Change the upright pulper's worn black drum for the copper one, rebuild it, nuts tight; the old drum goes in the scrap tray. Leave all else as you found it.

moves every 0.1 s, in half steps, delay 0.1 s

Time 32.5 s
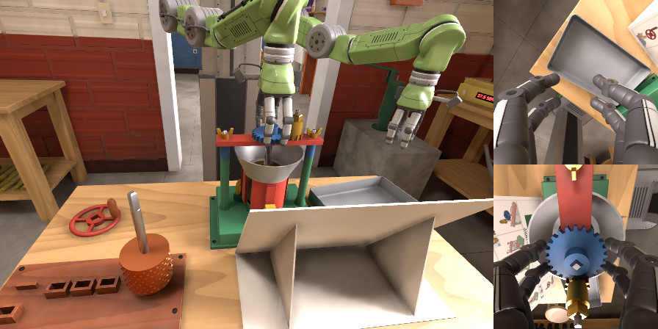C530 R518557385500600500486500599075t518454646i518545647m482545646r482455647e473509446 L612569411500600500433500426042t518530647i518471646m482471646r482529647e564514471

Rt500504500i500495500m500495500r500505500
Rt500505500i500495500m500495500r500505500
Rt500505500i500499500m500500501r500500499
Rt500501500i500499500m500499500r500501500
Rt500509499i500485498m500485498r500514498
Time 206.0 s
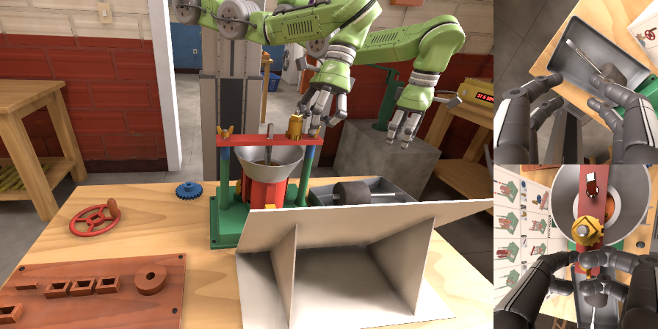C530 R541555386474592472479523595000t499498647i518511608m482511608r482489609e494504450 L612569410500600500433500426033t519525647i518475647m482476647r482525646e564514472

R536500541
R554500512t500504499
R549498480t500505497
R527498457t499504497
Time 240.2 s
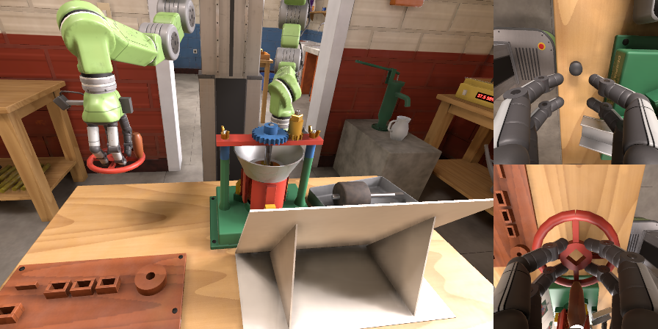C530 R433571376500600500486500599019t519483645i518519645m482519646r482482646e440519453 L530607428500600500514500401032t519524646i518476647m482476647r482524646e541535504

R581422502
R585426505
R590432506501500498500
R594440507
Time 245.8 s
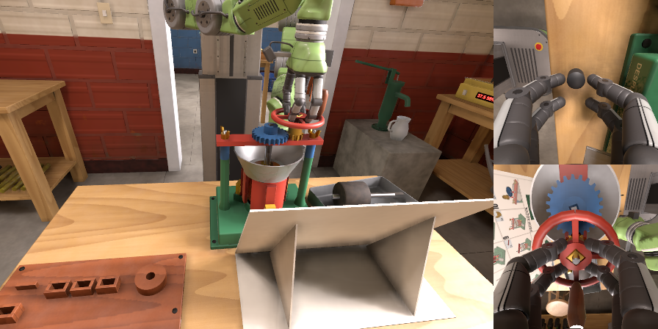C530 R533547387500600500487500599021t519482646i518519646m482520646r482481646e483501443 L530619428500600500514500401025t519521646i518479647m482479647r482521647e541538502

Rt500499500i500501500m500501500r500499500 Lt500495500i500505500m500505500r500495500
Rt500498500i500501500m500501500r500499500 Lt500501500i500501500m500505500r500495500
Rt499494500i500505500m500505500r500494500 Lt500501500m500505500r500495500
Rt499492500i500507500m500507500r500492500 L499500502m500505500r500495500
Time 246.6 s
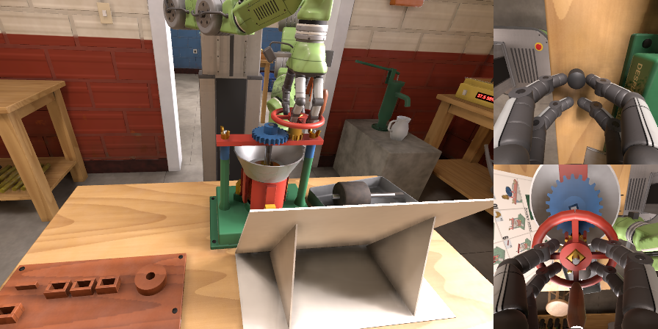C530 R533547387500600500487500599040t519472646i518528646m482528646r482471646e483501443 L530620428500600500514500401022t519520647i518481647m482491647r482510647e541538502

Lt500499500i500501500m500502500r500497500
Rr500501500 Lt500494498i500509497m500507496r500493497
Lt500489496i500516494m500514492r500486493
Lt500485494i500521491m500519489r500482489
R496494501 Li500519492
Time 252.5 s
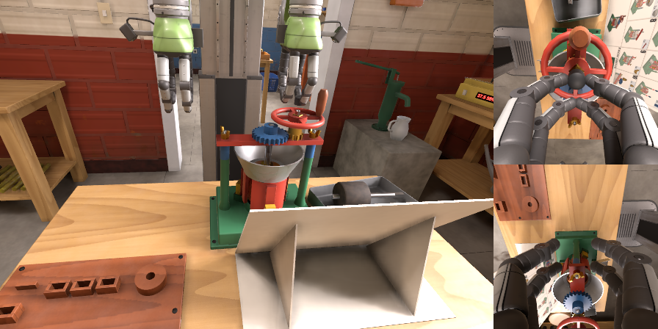C530 R469540378500600500486500599040t519472647i518528647m482528647r482472646e452499450 L529537387500600500514500401018t519518646i518484646m482495646r482506646e536500459

L501514504e501504504
L501516504e501504504
L500516502e500506502
L500514502e500508500
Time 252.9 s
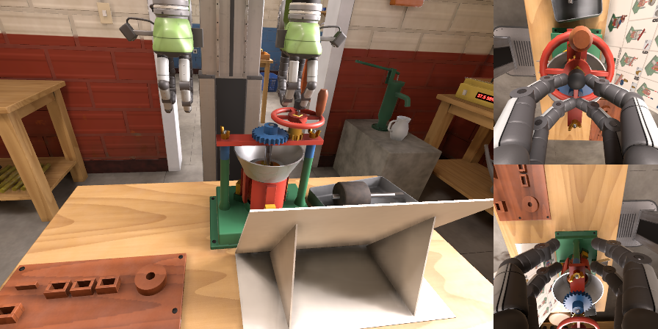C530 R469540378500600500486500599040t519472647i518528647m482528647r482472646e452499450 L529539387500600500514500401018t519518646i518484646m482495646r482506646e537501460

L501514504e500508500
hold
hold
hold
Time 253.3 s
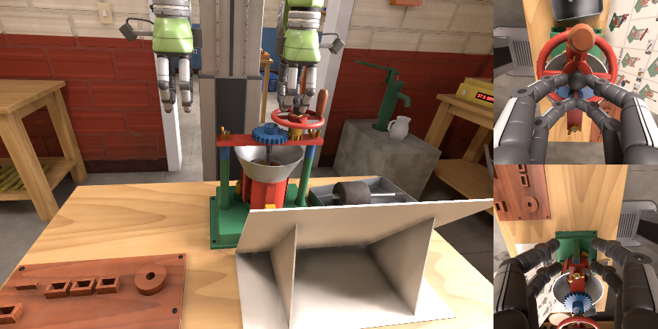C530 R469540378500600500486500599040t519472647i518528647m482528647r482472646e452499450 L529542387500600500514500401018t518518646i518484646m482495646r482506646e537502461

Lt500481492i500525488m500524486r500477486
L500500502t500468482i500542473m500540469r500460469
Lt500457468i500554451m500550446r500450446
Lt500457468i500555450r500450446
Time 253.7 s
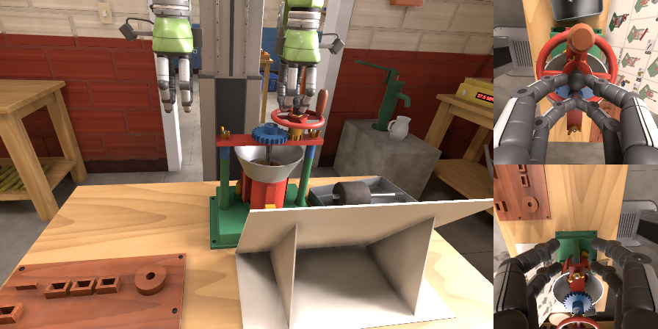C530 R469540378500600500486500599040t519472647i518528647m482528647r482472646e452499450 L529542387500600500514500401016t518517646i518484646m482496645r482505645e537502461

L501502504t500458469
L501504504t500459470r500450447
L501508504t500459471
L501510504
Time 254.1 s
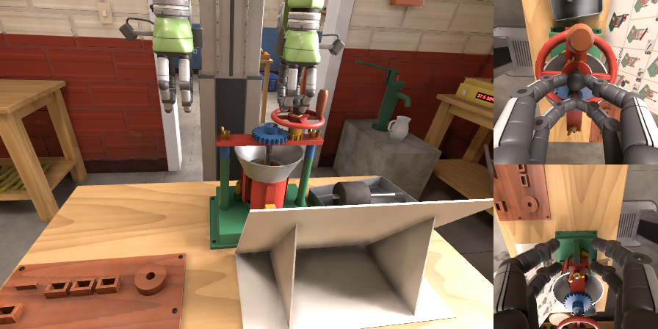C530 R469540378500600500486500599040t519472647i518528647m482528647r482472646e452499450 L529543386500600499514499401015t518515645i518483646m482497645r482505645e537502461

L501514504
L501518504
L501522504
L500524502
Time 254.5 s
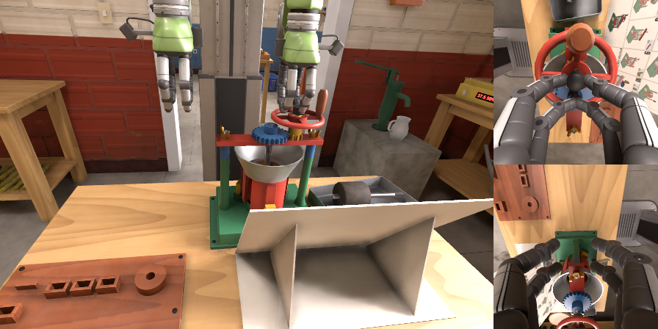C530 R469540378500600500486500599040t519472647i518528647m482528647r482472646e452499450 L529543386501600499514499401015t518515645i518484645m482497645r482505645e537503460

L501526504
L501526504
L501528504
L501530504
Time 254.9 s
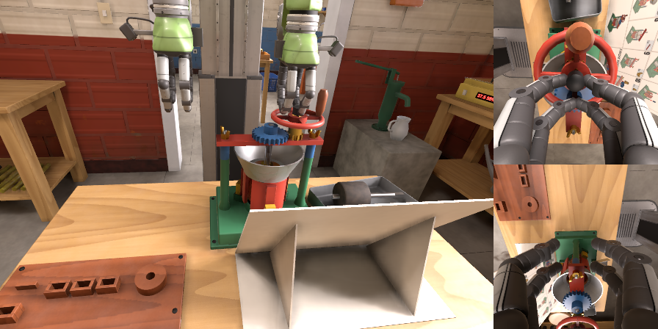C530 R469540378500600500486500599040t519472647i518528647m482528647r482472646e452499450 L529544386501600499514498401015t518515644i518483644m482497645r482505645e536503460

Li500555453
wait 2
L501520506
L501512506
L501504504
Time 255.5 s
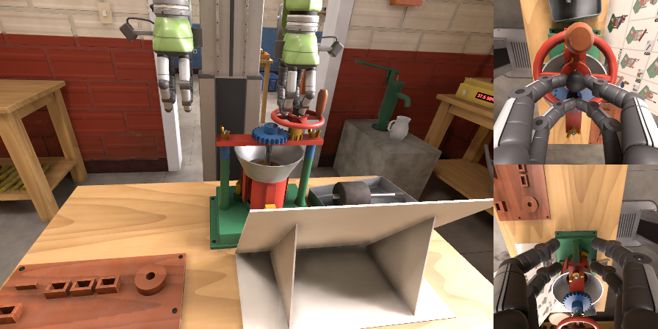C530 R469540378500600500486500599040t519472647i518528647m482528647r482472646e452499450 L529544386501600499514499401015t518515644i518483644m482497645r482505645e536503460

L501498504
L501496504
L501494504
L499494504
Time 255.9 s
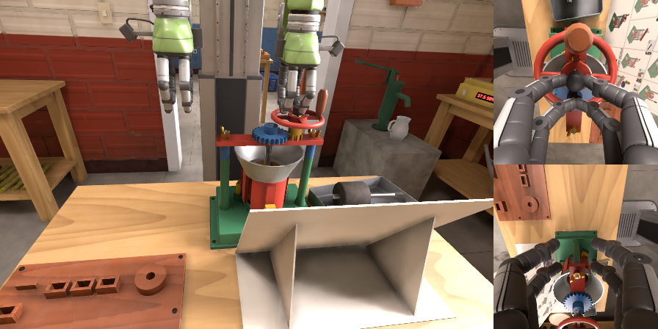C530 R469540378500600500486500599040t519472647i518528647m482528647r482472646e452499450 L529543386500600500514500401015t518515644i518483644m482497645r482505645e536503460

L499494504
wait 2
Lt500477488i500534482m500532478r500468478
Lt500500499i500501500m500501500r500499500
Lt500501500i500499500m500499500r500501500
Lt500501500
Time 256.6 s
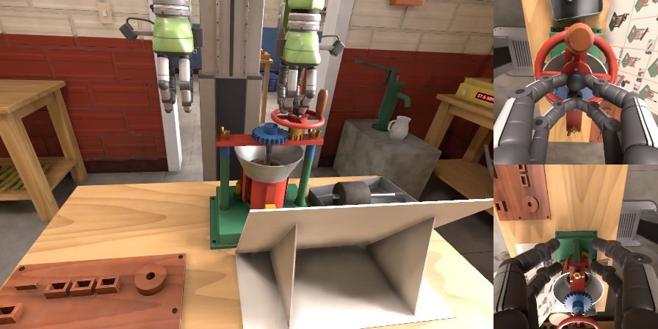C530 R469540378500600500486500599040t519472647i518528647m482528647r482472646e452499450 L529543386500600500514500401017t518517645i518483645m482496645r482506645e537503461

Lt500500499i500499499m500499499r500501499
Lt500501499i500498499m500499499r500501499
Lt500509500i500490500m500488500r500512500
Lt500517501i500486501m500477501r500521501
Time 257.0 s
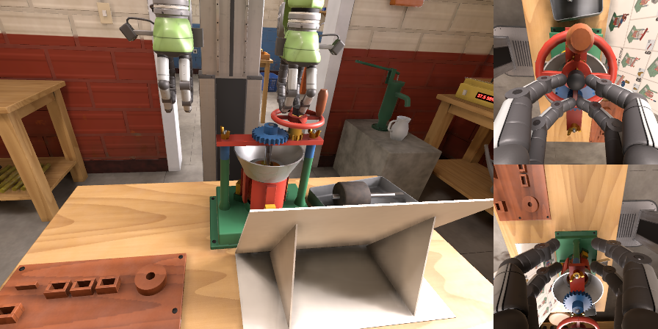C530 R469540378500600500486500599040t519472647i518528647m482528647r482472646e452499450 L529543386500600500514500401022t518519644i518480645m482493645r482508645e537502460

Lt500513502i500489502
Lt500505502i500495502r500512501
Lt500498501i500501501
Lt500496500i500502500m500497500r500503500
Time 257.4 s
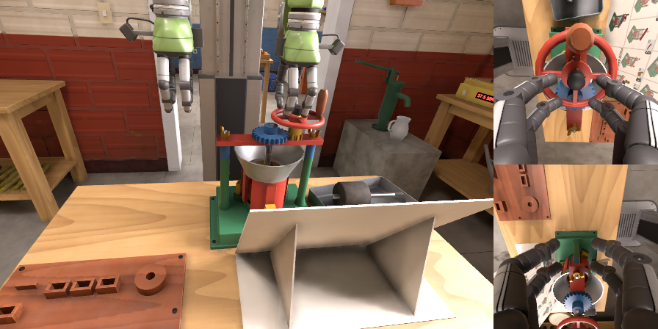C530 R469540378500600500486500599040t519472647i518528647m482528647r482472646e452499450 L529543386500600500514500401050t518534646i518468646m482472646r482528646e537502460

L500488502t500498500
L501470498r500501500
L503452495
L507442494
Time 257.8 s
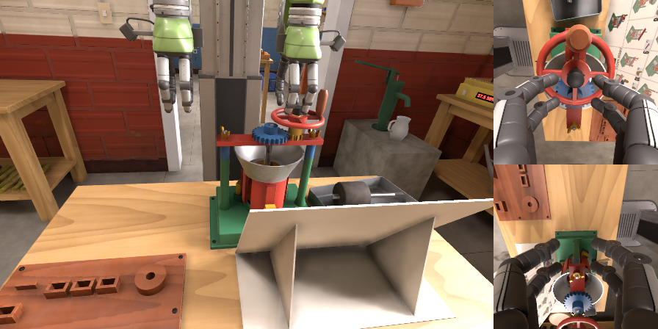C530 R469540378500600500486500599040t519472647i518528647m482528647r482472646e452499450 L529540386500600500514500401045t518531647i518469646m482469646r482530646e537500460

L513444495
L523456494
L538470495
L552484496
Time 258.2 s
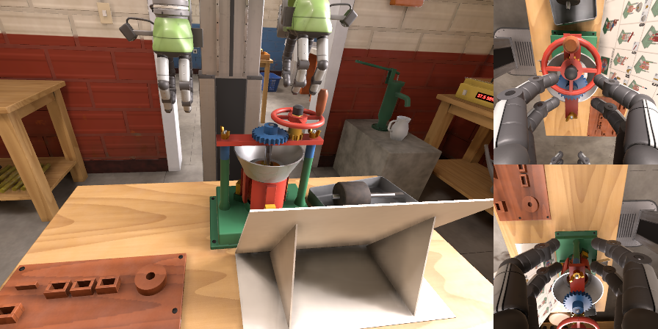C530 R469540378500600500486500599040t519472647i518528647m482528647r482472646e452499450 L532529384500600500514500401045t518531647i518469646m482469646r482531646e537492457

L571492498
L586496498
L592498497
L590498497500500500500
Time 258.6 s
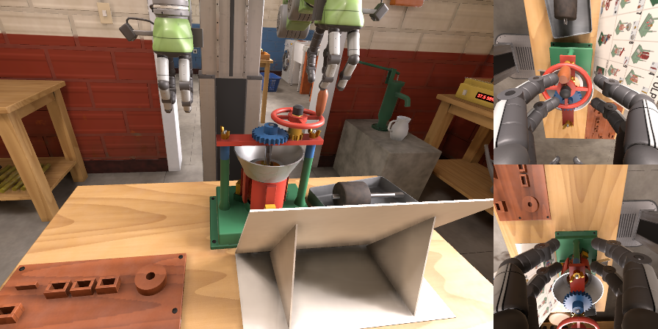C530 R469540378500600500486500599040t519472647i518528647m482528647r482472646e452499450 L546527383500600500514500401045t518531647i518469646m482469646r482531646e543489456

L582500497
L571498498
L549498501
L521498501
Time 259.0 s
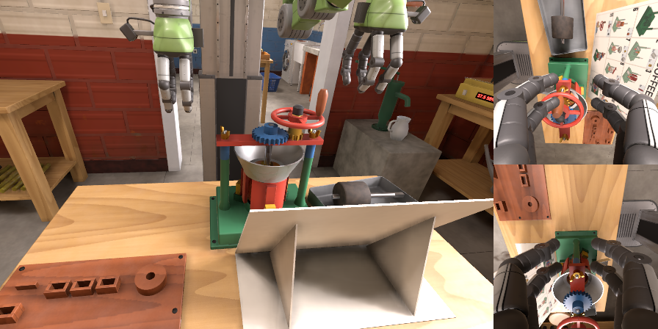C530 R469540378500600500486500599040t519472647i518528647m482528647r482472646e452499450 L564527382499600500514500401045t518531647i518469646m482469646r482531646e550488454

hold
hold
hold
hold
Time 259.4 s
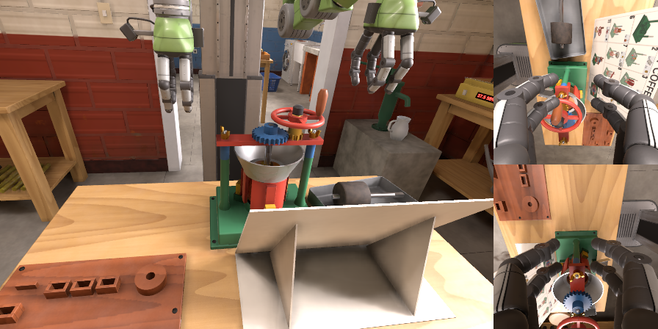C530 R469540378500600500486500599040t519472647i518528647m482528647r482472646e452499450 L567527382500600500514500401045t518531647i518469646m482469646r482531646e551488454

hold
L499498502
hold
hold
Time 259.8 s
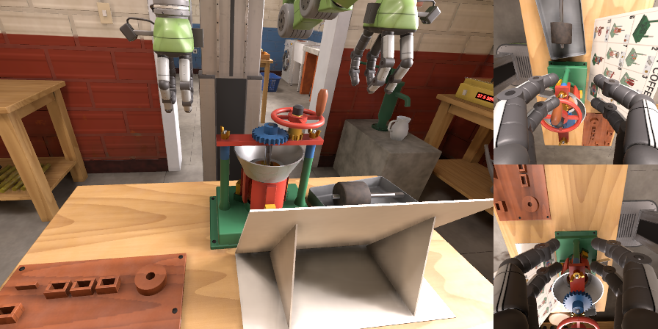C530 R469540378500600500486500599040t519472647i518528647m482528647r482472646e452499450 L567527382500600500514500401045t518531647i518469646m482469646r482531646e551488454

hold
hold
hold
hold
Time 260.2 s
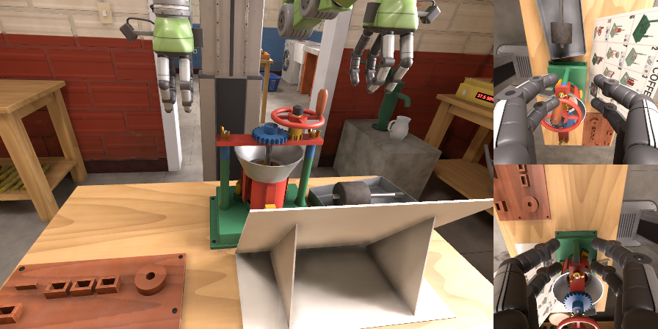C530 R469540378500600500486500599040t519472647i518528647m482528647r482472646e452499450 L567527382500600500514500401045t518531647i518469646m482469646r482531646e551488454

done
